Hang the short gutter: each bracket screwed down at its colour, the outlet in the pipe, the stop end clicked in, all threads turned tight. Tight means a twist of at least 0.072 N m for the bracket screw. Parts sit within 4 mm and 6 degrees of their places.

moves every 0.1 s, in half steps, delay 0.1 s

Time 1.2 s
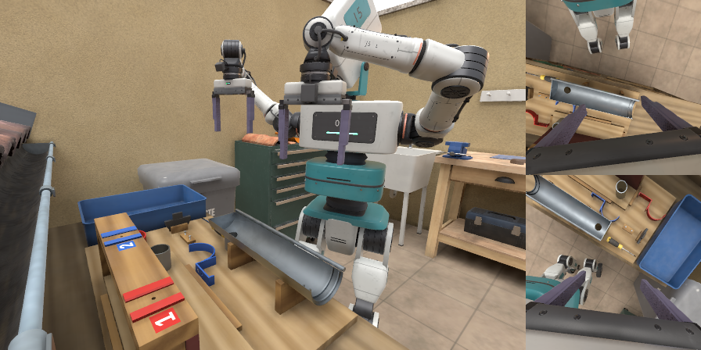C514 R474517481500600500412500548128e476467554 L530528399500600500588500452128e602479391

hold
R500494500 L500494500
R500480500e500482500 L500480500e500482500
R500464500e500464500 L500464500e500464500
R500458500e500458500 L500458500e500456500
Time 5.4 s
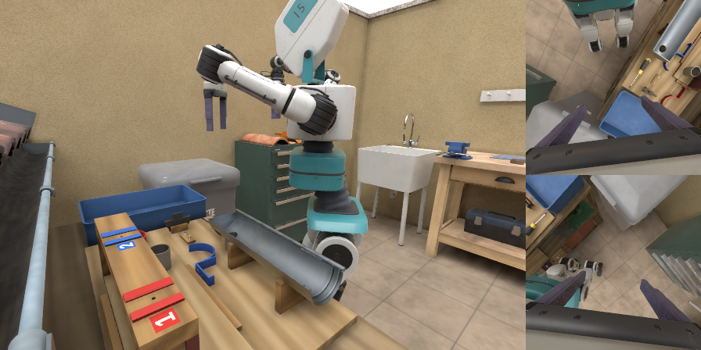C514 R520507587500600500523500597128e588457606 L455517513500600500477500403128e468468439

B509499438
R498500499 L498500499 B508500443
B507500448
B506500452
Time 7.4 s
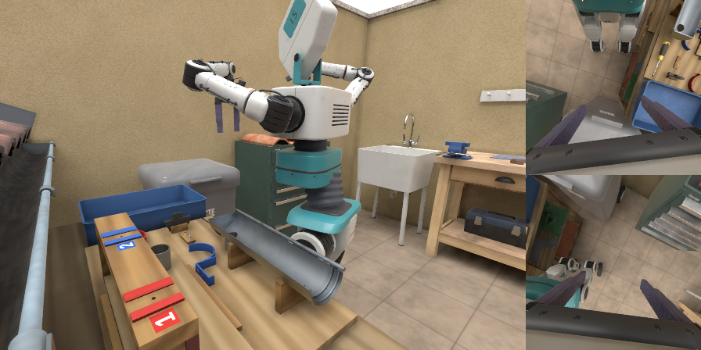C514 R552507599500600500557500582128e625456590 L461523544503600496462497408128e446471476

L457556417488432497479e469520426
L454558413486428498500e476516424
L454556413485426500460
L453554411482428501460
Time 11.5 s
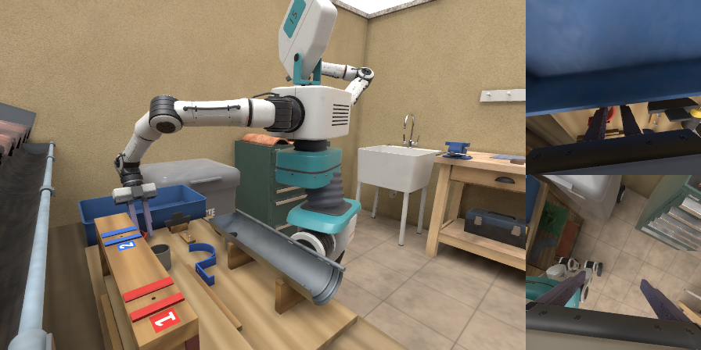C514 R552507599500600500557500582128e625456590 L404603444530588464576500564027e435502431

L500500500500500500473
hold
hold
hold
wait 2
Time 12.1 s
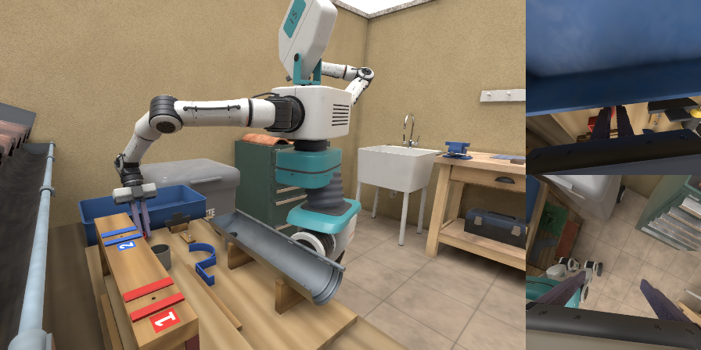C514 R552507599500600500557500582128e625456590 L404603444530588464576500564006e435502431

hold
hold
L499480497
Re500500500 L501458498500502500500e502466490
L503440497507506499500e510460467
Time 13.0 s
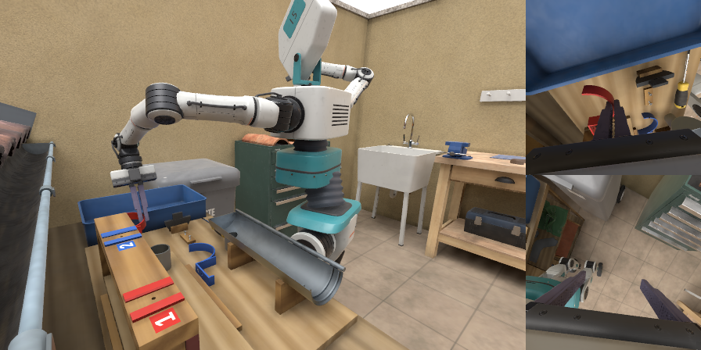C514 R552507599500600500557500582128e625456590 L406586442524594476587490549005e440496415

L522444473550556510500
L522450473550558515500
L522454474548556520500
L522456474547554527500
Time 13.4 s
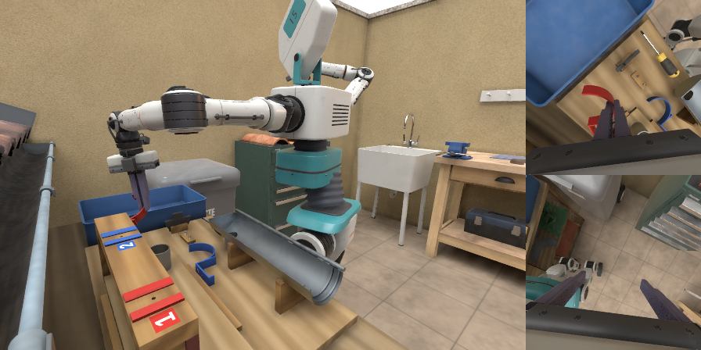C514 R552507599500600500557500582128e625456590 L411573436509599507600490502005e461500387

L520456474545552532500e613564444
L518458473545546538500e612570461
L515460476546538541500e605568477
L507464479545528543500e596572493
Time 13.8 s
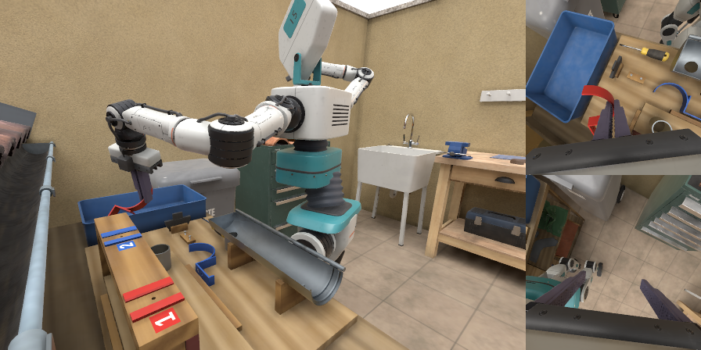C514 R552507599500600500557500582128e625456590 L415564430491591541592523468005e486514374

L500466485547518544500e584576507
L498468490547512544500e570576519
L495468496547510544500e555578530
L493466497545508547500e540580539
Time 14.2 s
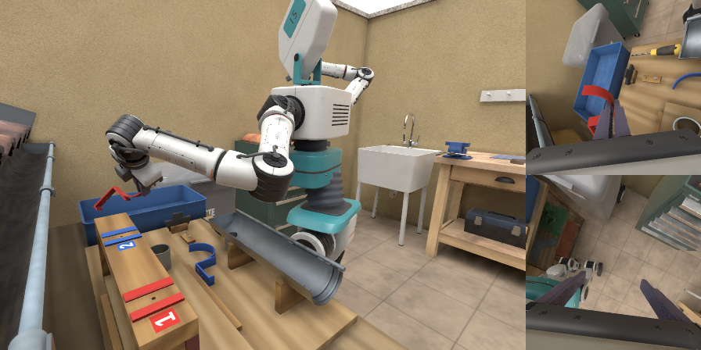C514 R552507599500600500557500582128e625456590 L415556427472563572572563473005e505531375

L492462499543506551500e530576543
L494458498537506555500e526554535
L498456495531504559500e524532525
L500456489521502557500e520518515
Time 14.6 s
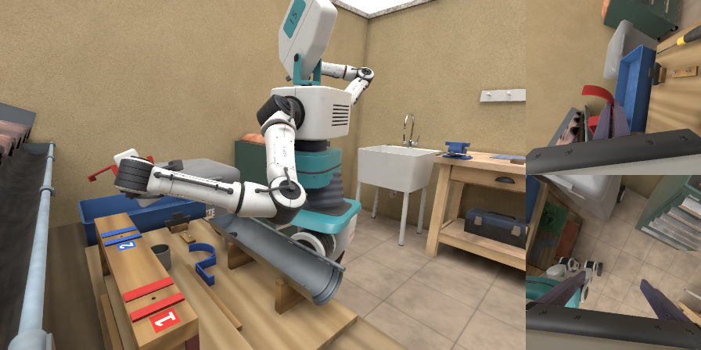C514 R552507599500600500557500582128e625456590 L414547426459523588539592495005e513547383

L503458488510500552500e511514511
L505466487502500540500e503508508
L505474489496500529500e501502503
L503488493496500516500e501500498
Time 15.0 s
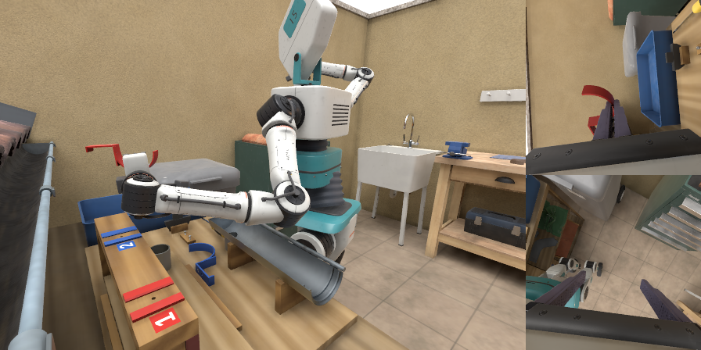C514 R552507599500600500557500582128e625456590 L415539424455501589505600502005e516550386

L503496499
hold
hold
B500500501
B500500506
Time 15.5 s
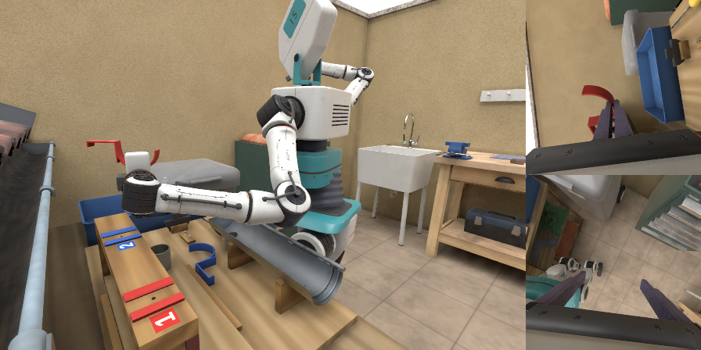C514 R552507599500600500557500582128e625456590 L415538423455500589501600500005e516550386

B500500517
B500500530
R498500499 L501500498 B500500541
B500500551
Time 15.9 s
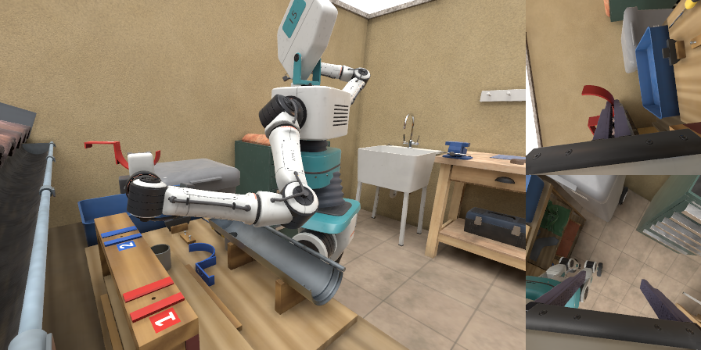C514 R545507598500600500551500586128e616456595 L420538414449500586501600500005e525550383

L501498498 B500500559
L501498498 B500500566
B500500571
R498500499 L501500498 B500500574
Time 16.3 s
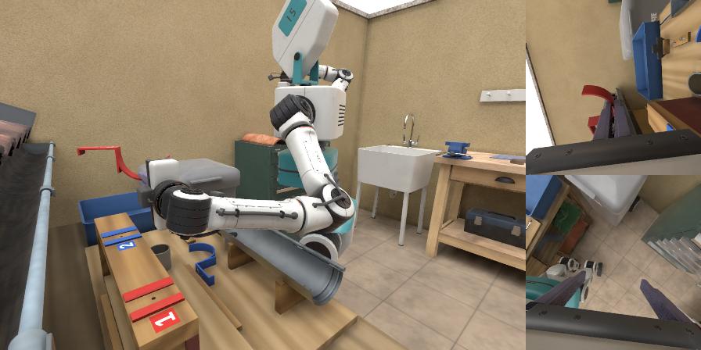C514 R527507595500600500537500593128e599456603 L434538393436500577501600500005e541550380

B500500574
B500500573
L499498502499500502500 B500500570
B500500565
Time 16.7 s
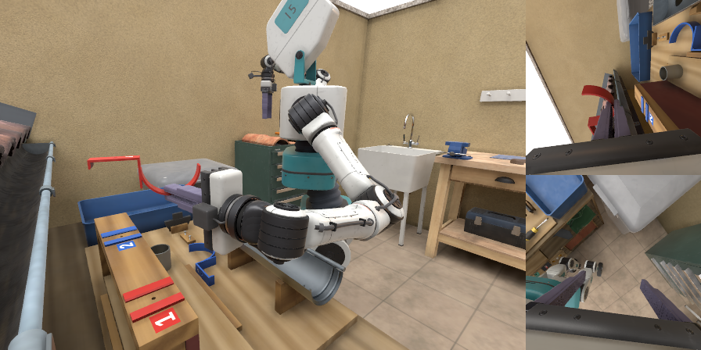C514 R503507585500600500514500599128e572456610 L459538367420500560501600500005e566550379

B500500558
R501500503 B500500549
B500500539
L497500501 B500500527
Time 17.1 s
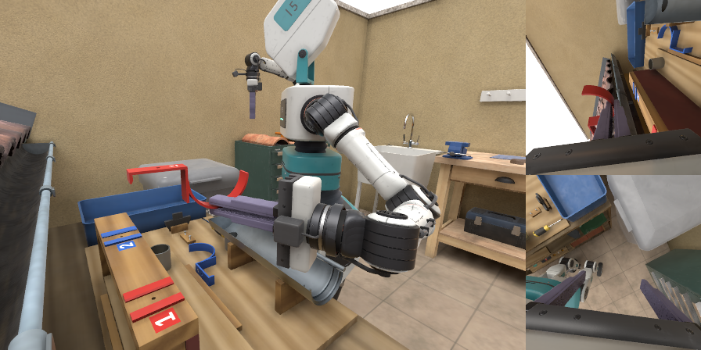C514 R486507574500600500496500600128e549456611 L483538352410500544500600500005e586550383

B500500515
R502500501 L497498503
hold
hold
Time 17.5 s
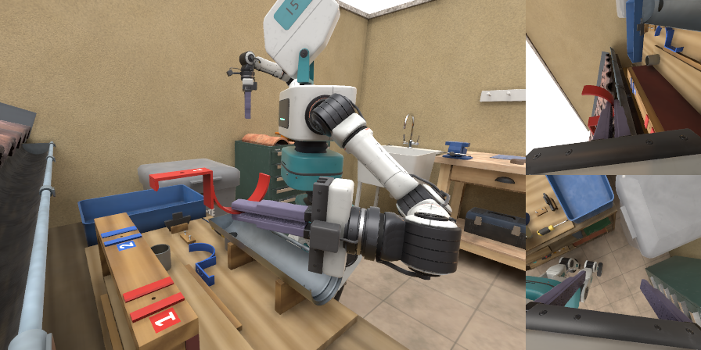C514 R482507571500600500490500600128e543456611 L490538348408500539500600500005e591550385

hold
hold
L495518496
L490540493
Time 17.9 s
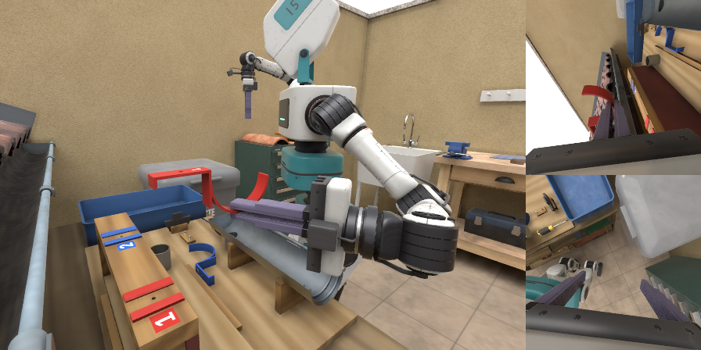C514 R482507571500600500491500600128e543456611 L490538348408500539500600500005e591550385

L483562488
L478580484e477508488
L472592479e473502478
L472596475
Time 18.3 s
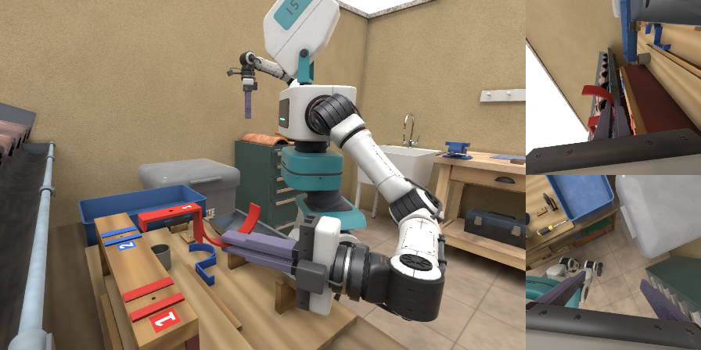C514 R482507571500600500490500600128e543456611 L486554345408499540499600500005e587552384

L476588479
L483572488
L493552497
L498536499
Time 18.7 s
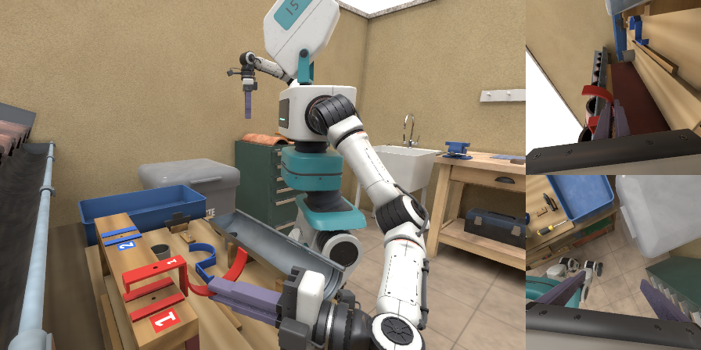C514 R482507571500600500490500600128e543457611 L481572342408500539500600500005e578555380

L500520500
hold
hold
hold
hold
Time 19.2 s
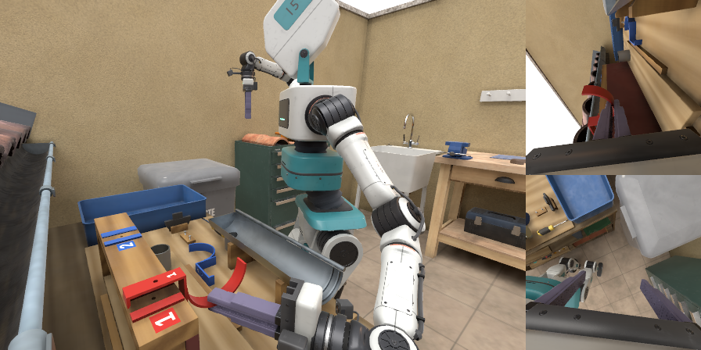C514 R482507571500600500490500600128e543457611 L481576342408500539500600500005e576556380

hold
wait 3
L499504497502504496500
L498508495503506493500
L497514497502504496500
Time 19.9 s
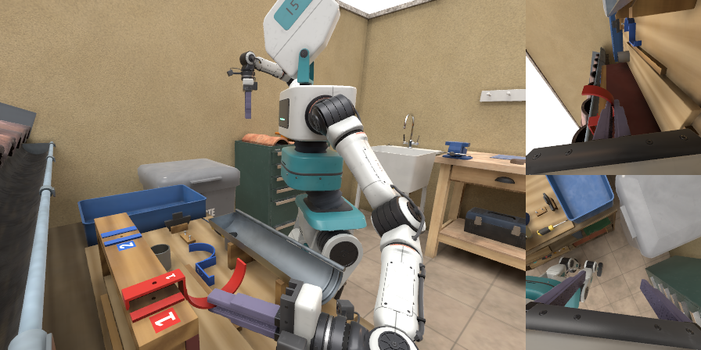C514 R482507571500600500490500600128e543456611 L481577341409502542503600501005e574555378

L498518499499502502500
L496518498495500507500
L497516497495500507500
L499512497497500503500
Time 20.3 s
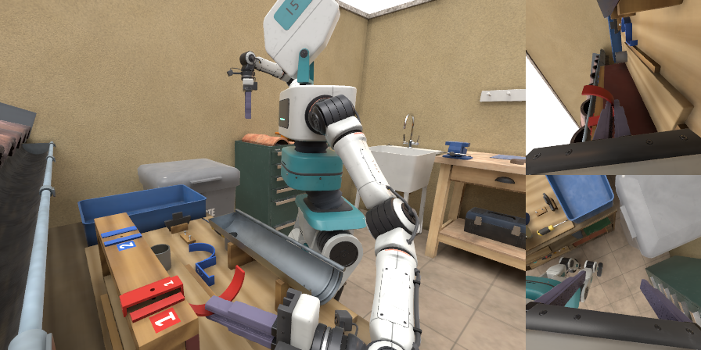C514 R482507571500600500490500600128e543456611 L480579341409500542499600499005e571556378

hold
L501512498
hold
L499502497500500500500
hold
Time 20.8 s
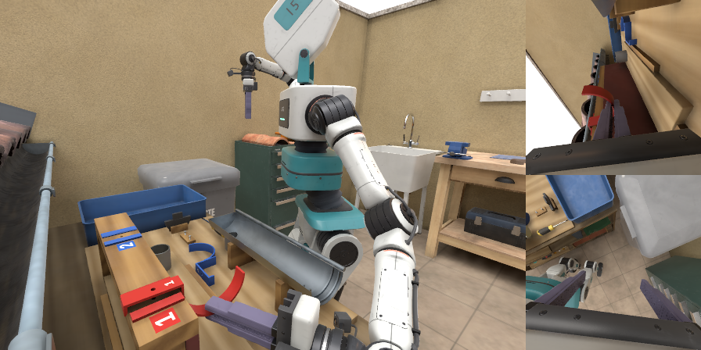C514 R482507571500600500490500600128e543457611 L480579341409499541498600499005e570557378

hold
hold
L500500500
hold
hold
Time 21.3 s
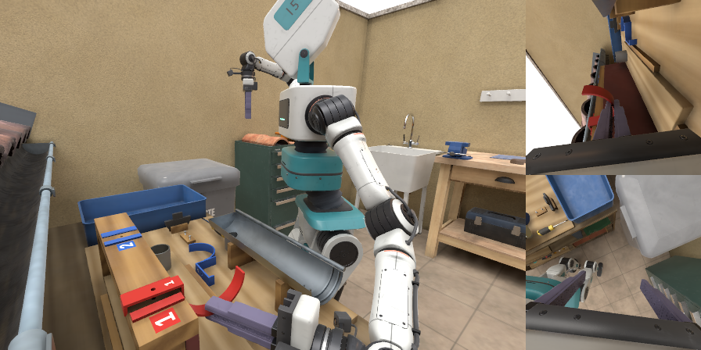C514 R482507571500600500490500600128e543457611 L480579341409499541499600499005e571557378

hold
L500500500500500500517
hold
hold
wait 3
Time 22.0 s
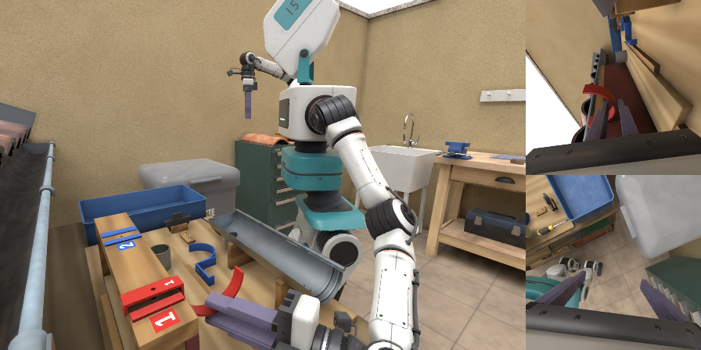C514 R482507571500600500490500600128e543456611 L480579341409499541499600499022e571557378

L500500500500500500478
hold
hold
hold
hold
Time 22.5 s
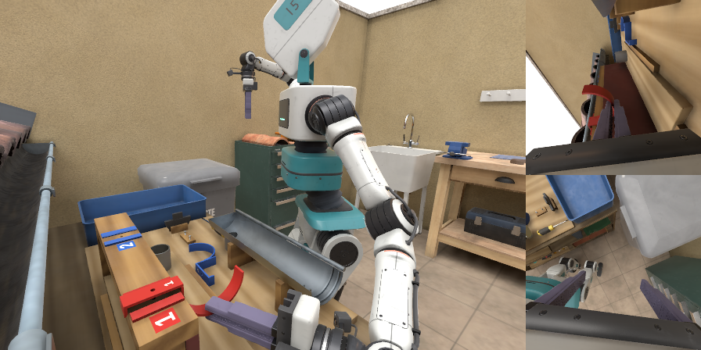C514 R482507571500600500490500600128e543456611 L480579341409499542499600499005e571557378

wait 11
L503502497502500496500
L506506496501502492500
L505508498
L500508500501500498500
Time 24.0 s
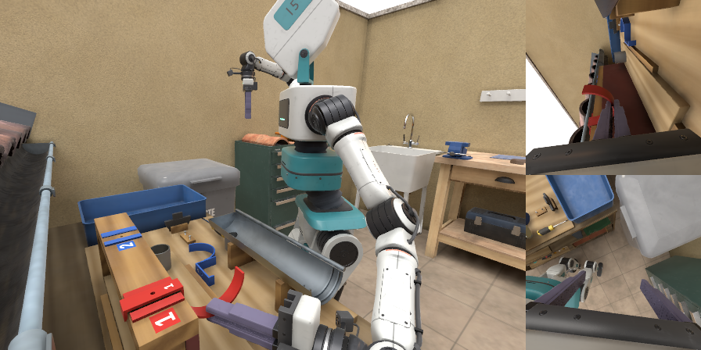C514 R482507571500600500490500600128e543456611 L481580340409503542502600499005e571555377

L498510499499500502500
L498512499499500502500
L500510500
hold
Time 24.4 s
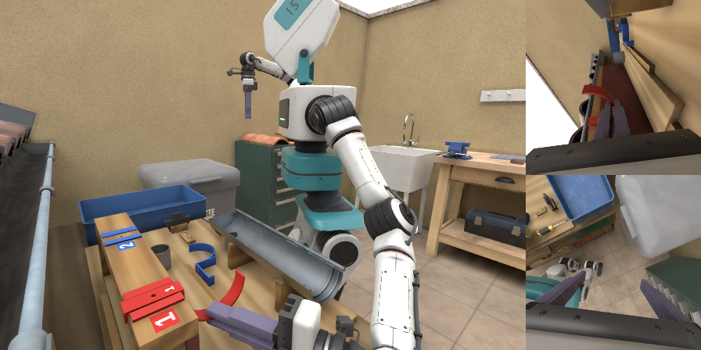C514 R482507571500600500490500600128e543456611 L481581340409500542500600499005e569556377

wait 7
L500502500500500500500
hold
hold
hold
L500500500
hold
hold
hold
L500500500500500500517
hold
hold
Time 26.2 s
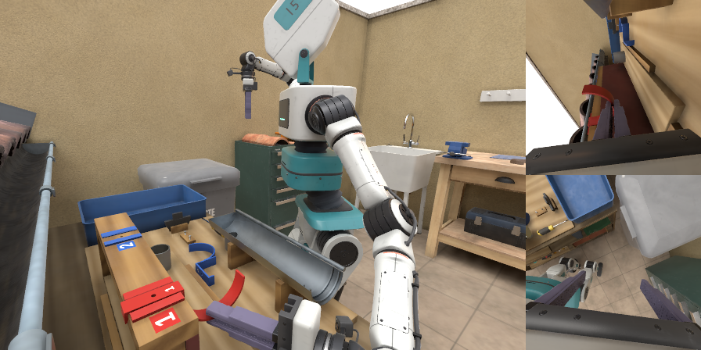C514 R482507571500600500490500600128e543456611 L481581340409500542500600499005e570556377

hold
hold
hold
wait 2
L521504492499500497500
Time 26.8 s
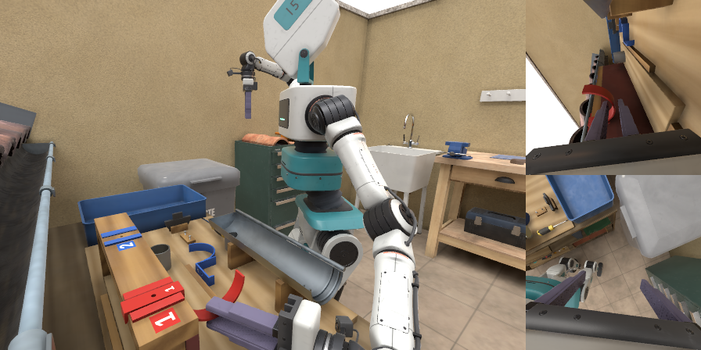C514 R482507571500600500490500600128e543456611 L481581340409500542500600499022e570556377

L543508481497500497500
L555506478480502500500
L562504481460506502500
L567498491439512505500
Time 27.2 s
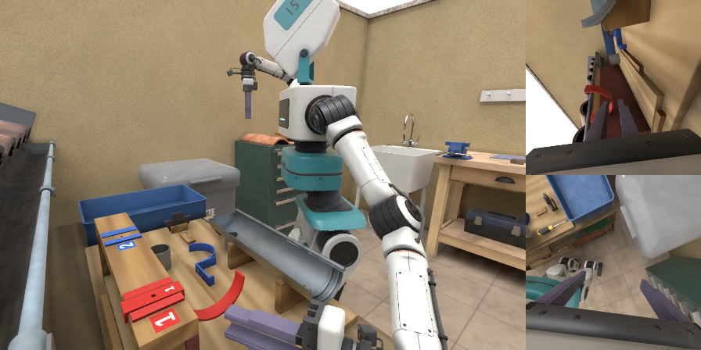C514 R482507571500600500490500600128e543457611 L490582336410505543500599488022e572554375

L567496511421520506500
L553490538415526505500
L536484563415530505500e594464535
L513478586421534506500e601436528
